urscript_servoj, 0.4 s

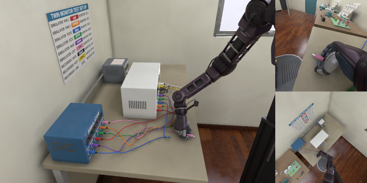R joints -14 32 -2 67 89 -62 -72, 244 -257 -3, -28 33 -90, 76 65 0, 11, tips 15 23 90, 15 56 91, 6 36 62, -8 34 55, -17 32 50. Torso joints 889. Base. Camera 716 310 666, -31 -81 -49, -93 37 -4
servoj([-0.2468, 0.5520, -0.0263, 1.1720, 1.5453, -1.0829, -1.2598])
rq_move(221)
set_thumb([0.015, 0.023, 0.090])
set_index([0.015, 0.056, 0.091])
set_middle([0.006, 0.036, 0.062])
set_ring([-0.008, 0.034, 0.055])
set_little([-0.017, 0.032, 0.050])
set_torso([0.889])
set_base([0.000, 0.000, 0.0000])

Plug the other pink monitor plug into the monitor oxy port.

servoj([-0.2454, 0.5503, -0.0267, 1.1660, 1.5460, -1.0826, -1.2641])
rq_move(248)
set_thumb([0.014, 0.027, 0.091])
set_index([0.015, 0.048, 0.091])
